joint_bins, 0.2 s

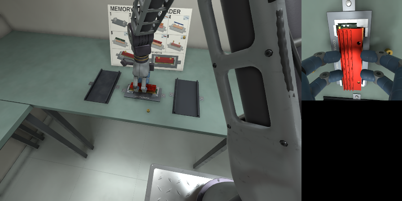R joints -35 39 104 5 41 31, 707 319 42, -9 0 -100, 100 0 -9, 30, tips 18 -24 130, 18 22 130, -18 22 130, -18 -23 130. Torso joints 435. Camera 272 203 546, 58 10 -81, 17 -98 0

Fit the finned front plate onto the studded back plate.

128 130 126 129 130 129 30 128 128 128 128 128 128 128 128 128 128 128 128 128
